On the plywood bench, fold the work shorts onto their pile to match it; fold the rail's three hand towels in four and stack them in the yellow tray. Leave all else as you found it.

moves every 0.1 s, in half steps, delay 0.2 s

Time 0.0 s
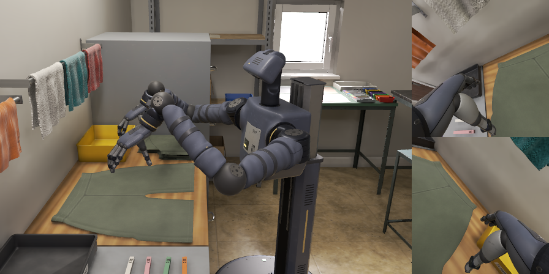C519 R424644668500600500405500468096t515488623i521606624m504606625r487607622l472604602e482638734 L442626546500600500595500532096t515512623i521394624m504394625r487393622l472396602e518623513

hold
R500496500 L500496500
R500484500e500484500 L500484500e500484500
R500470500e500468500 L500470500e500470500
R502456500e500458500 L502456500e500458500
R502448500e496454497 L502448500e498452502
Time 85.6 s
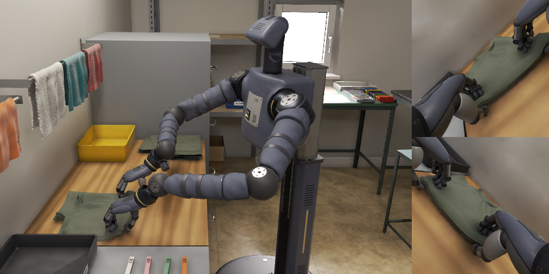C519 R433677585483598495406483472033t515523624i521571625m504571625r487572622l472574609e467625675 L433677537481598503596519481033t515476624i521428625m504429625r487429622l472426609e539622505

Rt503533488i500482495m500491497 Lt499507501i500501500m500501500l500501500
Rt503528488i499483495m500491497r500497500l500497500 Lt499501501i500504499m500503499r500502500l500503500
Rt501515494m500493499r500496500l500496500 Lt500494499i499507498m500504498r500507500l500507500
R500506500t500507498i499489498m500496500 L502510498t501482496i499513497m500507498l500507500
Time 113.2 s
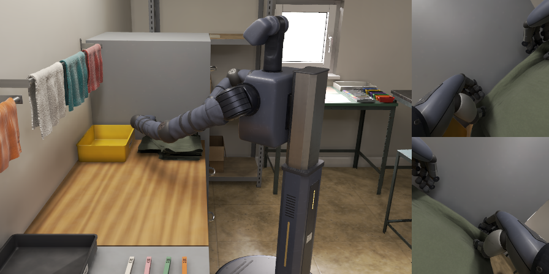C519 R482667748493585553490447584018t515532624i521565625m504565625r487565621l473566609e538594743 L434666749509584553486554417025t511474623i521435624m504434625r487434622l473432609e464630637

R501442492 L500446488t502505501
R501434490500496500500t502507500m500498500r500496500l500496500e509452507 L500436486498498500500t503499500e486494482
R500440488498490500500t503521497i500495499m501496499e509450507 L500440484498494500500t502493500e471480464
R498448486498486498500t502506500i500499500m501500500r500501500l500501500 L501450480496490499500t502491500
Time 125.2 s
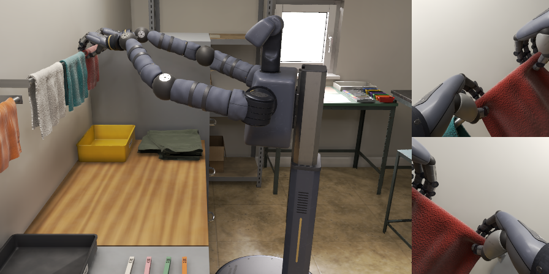C519 R374555724426567495434425495019t515523625i521558626m504557627r487557623l471552610e501565727 L374556681430567524563574478019t516475625i521438626m504446627r487450623l472451609e465576603

Rt500507499i500496499m500496498r501497499 Lt500486497i500509497m501506496
Rt501512498i499493497m500495497 Lt500484497i499510498
Rt501517497i499491497m501493497r500496498 Li499510497
Rt502519496i499490497
Lt500484496m500507497
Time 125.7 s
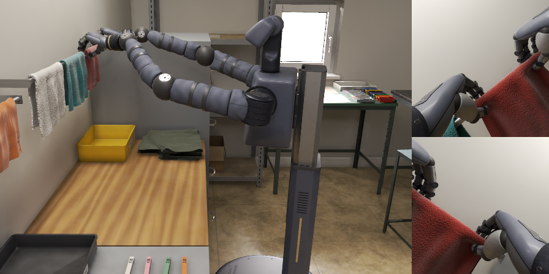C519 R374555724426567495434425495018t515524625i521557626m503556627r488556623l472551610e501565727 L374556681430567524563574478016t516473625i521439626m504445627r488449622l472449609e465576603

Rr501497499 Ll500501500
Ri499489496m500492496
hold
hold
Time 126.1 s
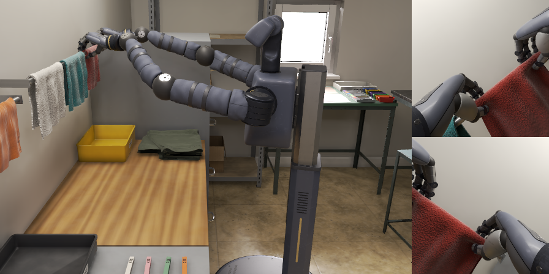C519 R374555724426567495434425495017t515524625i521557627m504556627r487556622l472551610e501565727 L374556681430567524563574478016t516473625i521439626m504445627r488449622l472450609e465576603

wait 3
R504504501 L504498501
R504502501 L506496499
R506500501 L508494499
R508498501 L508492497
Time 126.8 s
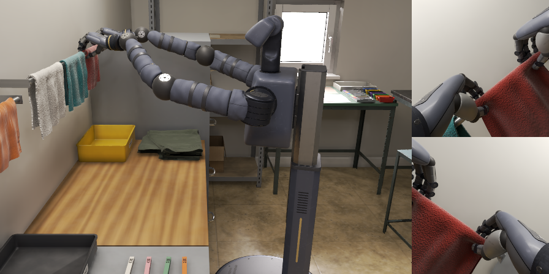C519 R374555724426567495434426495017t515525625i521557627m503556627r487557622l472551610e502565727 L374556681430567524563574478016t516473625i521439626m504445627r488449622l472450609e465576603

R510496501 L510490497
R512494502 L512488498
R514492502 L515486496
L517486496
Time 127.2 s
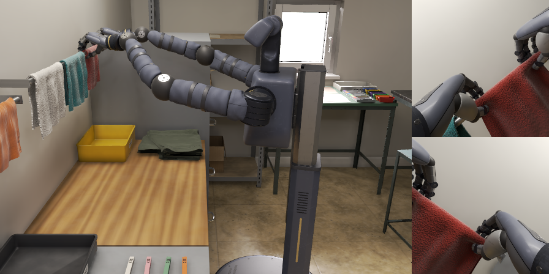C519 R374555724426567495433426495017t515525625i521557627m503556627r487557622l472551610e502565729 L374556681430567524564574478016t516473625i521439626m504445627r488449622l472450609e465576602

R516490500 L519484497m501508497
R518488501 L519482495r500503499
R520486501t501518496 L521480495
R522484501 L523480495
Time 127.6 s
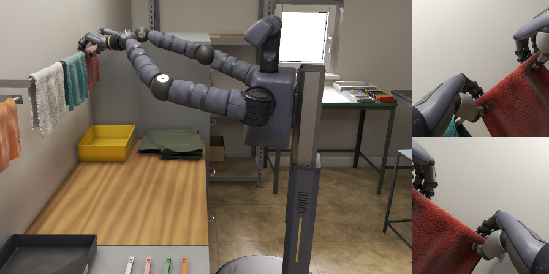C519 R374555724426567495433426495017t515525625i521558627m503557628r487557623l472551610e503564729 L375556681430568524564574478016t517473625i521439626m504445627r487449623l472450609e465576602

R522484501 L525478495
R524482501m501490496 L525476495
L527476494
R526480502i499488496 L529474494
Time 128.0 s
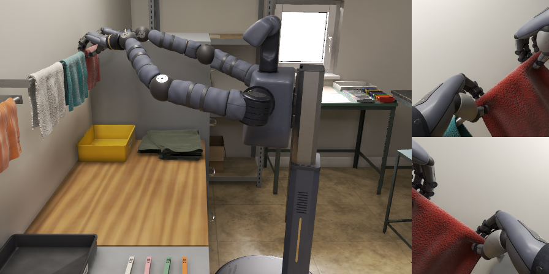C519 R375555724426567495433426495017t515525625i521558627m503557628r487557623l472551609e504563731 L375556680430568524564574478017t517473625i521439626m504445628r487449623l472450609e465576601

R524482501 Li500511497
R520488501l500499500 L523480497r501506497
R508498501t501512497i500494498 L508494499i500505499r501505498
R494504501 L494502499m500505498l500501500
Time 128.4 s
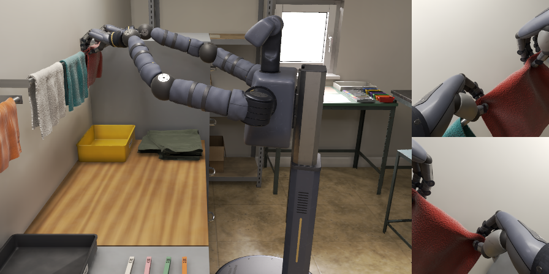C519 R380551724426567495434425495003t515533624i521551625m504551626r488554621l472550609e506562732 L380551680429567524563575478003t516465623i521446624m504449626r487451622l472450609e465575601

Rm501495498r500499500
R502498498t501511497i499493498l500499500 Lt500491498i499504499m500505498
Lm500506498
Rt500512497m500495498 Li500505498
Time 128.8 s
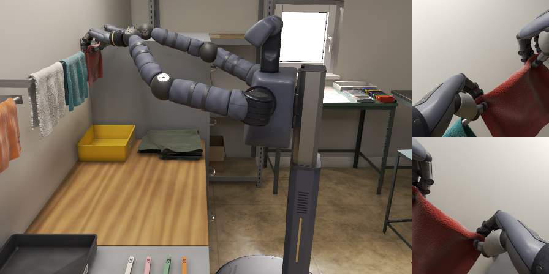C519 R378552724426567495433426495003t516533624i521551625m504551626r488553621l472549609e506562733 L379552680430567524563574478003t516465623i521446625m504449626r488453621l472451609e465575600

Ri499492497r500499500 Lt500490497i500506498m501507497
Rm500495498 Lt500489497
Rt501513496m500494498
R502498498
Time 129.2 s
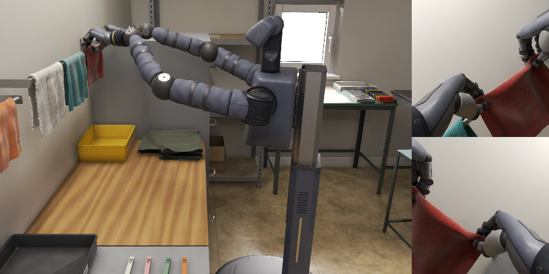C519 R379552724426567495433426495003t515533625i521551626m504550626r488552621l472548609e506562733 L379552679430567524563574478003t516465624i521446625m504449627r488453621l472451609e465575600

Rr500499500 Lm500507497
Rt501514496
Ri500492497 Li500506498
hold
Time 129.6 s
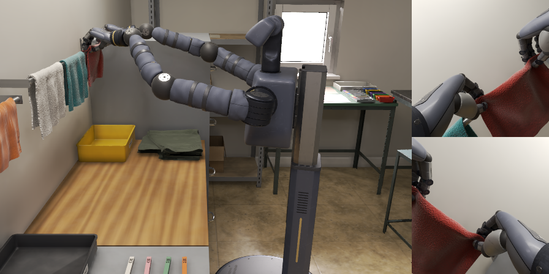C519 R379552724426567495433426495003t515532625i521551626m504549626r488551621l473548609e506562733 L379552679430567524563574478003t516465624i521446625m504449627r488453621l472451609e465575600

Rr500499500
Li499506498
hold
Ri498492497
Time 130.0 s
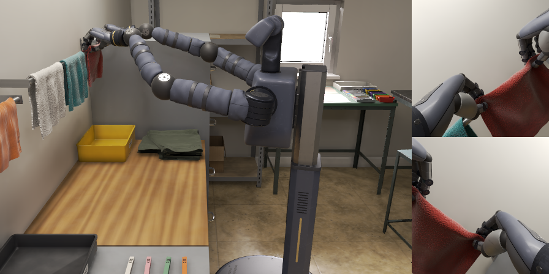C519 R379552724426567495433426495003t516532625i522551626m503549626r488550621l473548609e506562733 L379552679430567524563574478003t516465624i521446625m504450627r488453621l472451609e465575600

Rr500499500
hold
hold
Rm501494497
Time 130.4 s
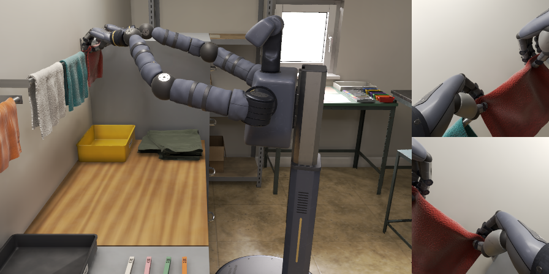C519 R379552724426567495433426495003t515532625i521550626m504549626r488549621l473548609e506562733 L379552679430567524563574478003t516465624i521447625m504450627r488453621l472451609e465575600

Rr500499500
hold
hold
hold
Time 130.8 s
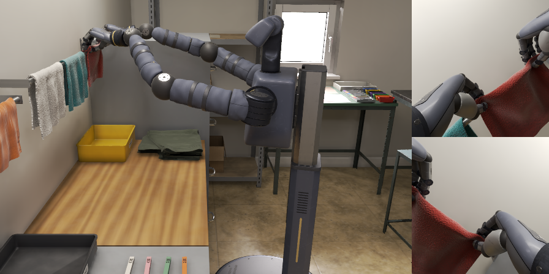C519 R379552724426567495433426495003t515532625i521551626m504549626r488548621l473548609e506562733 L379552679430567524563574478003t516465624i521447625m504450627r488453621l472451609e465575600

hold
Rr500499500
hold
Rt501515496i500491497 Lt500487496i500507497m500507496
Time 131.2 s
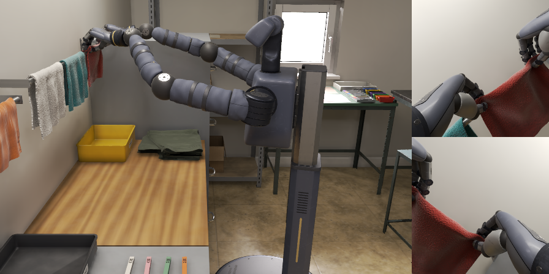C519 R379552724426567495433426495003t515532625i521551626m504549626r488548621l473548609e506562733 L379552679430567524563574478003t516465624i521447625m504450627r488453621l472451609e465575600

R504488499t502523492i499487495m501492496r500498499 L506488499t501479493i499511496m501510495r500501499
R512472500500500498500t503531487i498483492m501490494r500497499 L514474500500500498500t503472488i499515494m501512494r501502499
R524452499501500496500i498483492e516468498 L526454500
R536438501t503531487 L538440499499502496500t503472488i498515493
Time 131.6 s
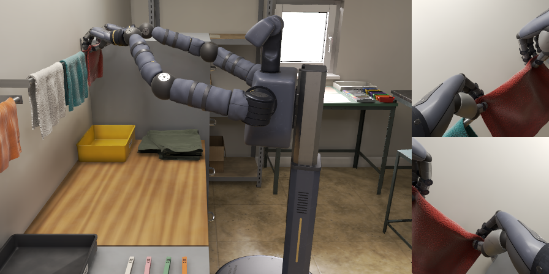C519 R380549724426567495433426495002t516532625i521549625m505549626r488546621l473548609e507561733 L380549679430567524564574478001t516464624i521447625m503450627r488454620l472451609e465573600

R546434500501500496500r501498499 L548434501
R550438501499500496500 L552436501499500496500i498516493e514454502
R555440500499500496500 L557440498499500496500
R561444495501500494500 L561442495499500496500
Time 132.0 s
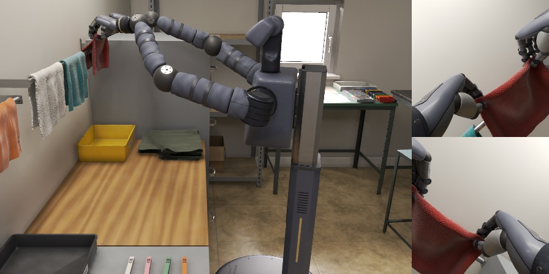C519 R388536724428569495431428495001t515533625i521550625m504549626r488544620l473548609e512553735 L389537680432569524565572477000t514464624i516447625m502451627r489455620l472451609e467565601

R566450491 L566452489499500496500t504472488
R568462487501500496500e555466526 L566462487499500496500
R569484481501500494500 L565486481497500494500
R572508476501500492500 L564508475497500494500
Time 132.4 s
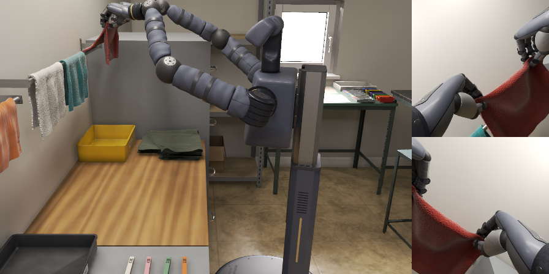C519 R402526722430571495429430495001t515533625i520550625m504549626r489544620l472548609e522546740 L403526678434571524567570477000t515464624i517447625m502451627r489455620l472451609e469559599

R567530471499500490500 L555530469497500492500e485512460
R557544466499500490500 L543544466497500490500
R538550463499500490500 L527552465497500490500
R517552466501502492500 L511554467497502492500
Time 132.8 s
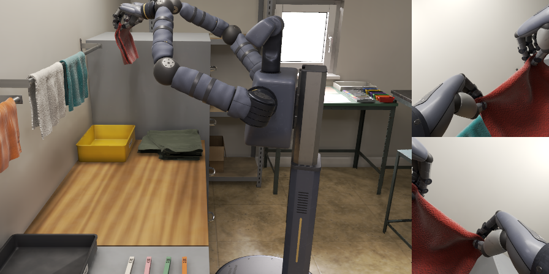C519 R416531717434575495425434495001t515533625i520550625m504549626r489544620l472548609e535543747 L415531672438575522571566475000t515464624i517447625m502451627r489455620l472451609e467562591

R502554468501502492500 L498556471497504492500
R500558470501502492500e499498496 L494558473497504494500
R500564470499502492500 L496562473497504494500
R504566470499504492500 L496566473497504494500e492540458
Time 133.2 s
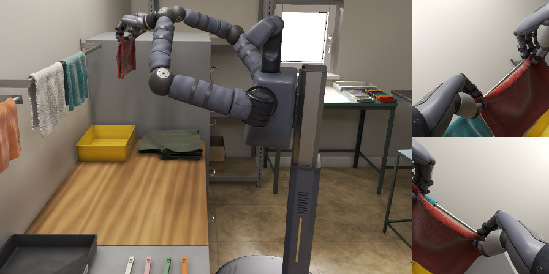C519 R419543710439579497421439496001t515533625i520550625m504549626r489544620l472548609e536543748 L416543665442579522574562472000t515464624i517447625m502451627r489455620l472451609e463570584

R502572472501504492500 L494572473497504492500
R502576472501504492500 L488578474497504492500
R500582474499504492500e486510500 L483582475497504494500
R499586476499502492500e484512500 L481586477497506494500
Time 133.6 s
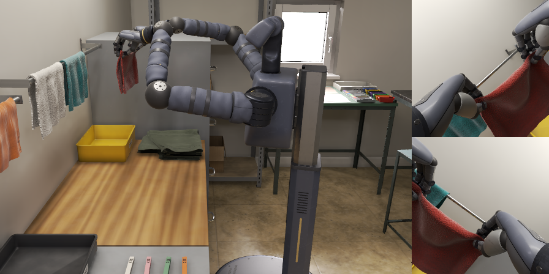C519 R419558704443582499418443498001t515533625i520550625m504549626r489544620l472548609e534545748 L415559660447582522576557469000t515464624i517447625m502451627r489455620l472451609e462580575

R501576478501502494500e484514500 L482576481497504494500
R500560484501502496500 L484560486499502494500
R501534492t503531487 L491534493498502498500
R502514498500500498500 L496514497
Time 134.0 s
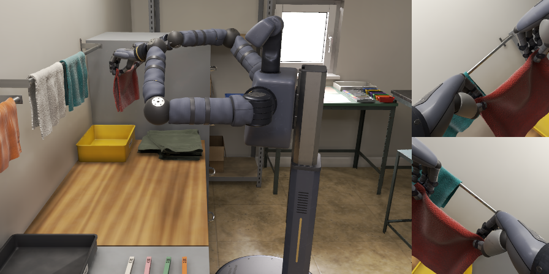C519 R419575699447585500415447500001t515533625i520550625m504549626r489544620l472548609e531548748 L411575656451585522577553466000t515464624i517447625m502451627r489455620l472451609e462590568

hold
L502498500
hold
hold
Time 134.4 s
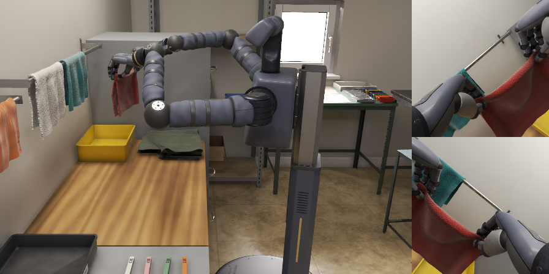C519 R420576699447585500415447500001t515533625i520550625m504549626r489544620l472548609e530548749 L411577655452585522577553465000t515464624i517447625m502451627r489455620l472451609e462591567

hold
B500500502
B500500513
B500500531
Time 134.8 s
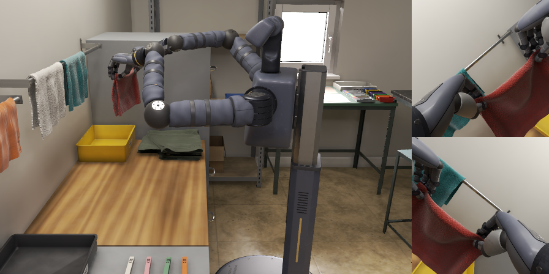C519 R419576699447585500415447500001t515533625i520550625m504549626r489544620l472548609e530548748 L411577655452585522577553465000t515464624i517447625m502451627r489455620l472451609e462591567

R499500494 L499500494 B500500549
R497500490 L497500490 B500500560
B500500562
R501498496 B500500557
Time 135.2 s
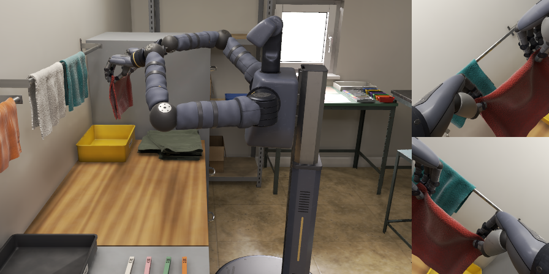C519 R412577679448585493416447489001t515533625i520550625m504549626r489544620l472548609e516548742 L409577634449585515581553475000t515464624i517447625m502451627r489455620l472451609e471591554

R502498502 B500500545
B500500528
R501500506 L501500506
R501500508
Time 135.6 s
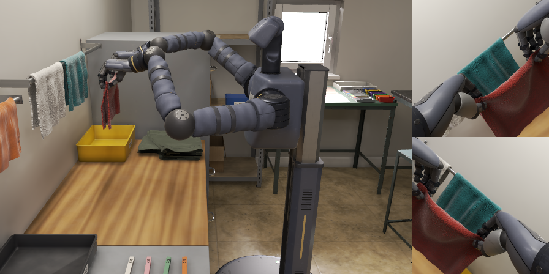C519 R407576655449585486418448478001t516533625i520550625m504549626r489544620l472548609e501548732 L410577611448585509584553486000t515464624i517447625m501451627r489455620l472451609e483591540

L499500506
hold
hold
hold
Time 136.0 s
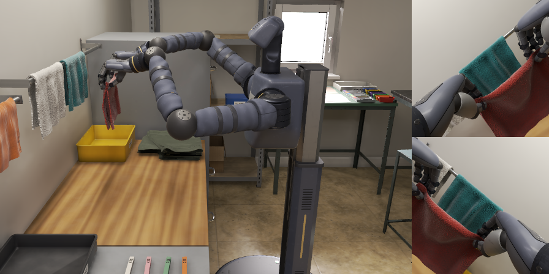C519 R407576657449585486418447478001t516533625i520550625m504549626r489544620l472548609e501548733 L410577612448585508584553486000t515464624i517447625m501451627r489455620l472451609e483591540

hold
hold
hold
hold
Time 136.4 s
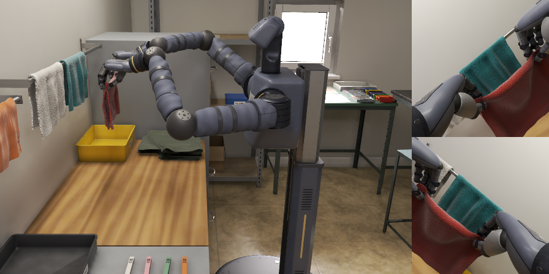C519 R407576656449585486418447478001t516533625i520550625m504549626r489544620l472548609e501548733 L410577612448585508584553486000t515464624i517447625m501451627r489455620l472451609e483591540

hold
hold
hold
hold
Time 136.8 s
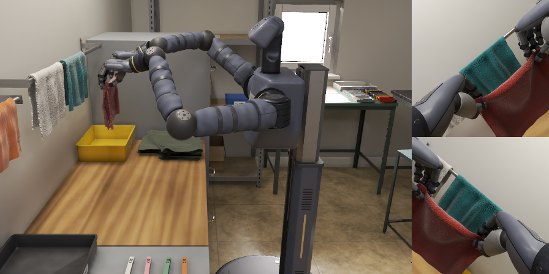C519 R407576656449585486418447478001t516533625i520550625m504549626r489544620l472548609e501548733 L410577612448585508584553486000t515464624i517447625m501451627r489455620l472451609e483591540

hold
hold
hold
hold
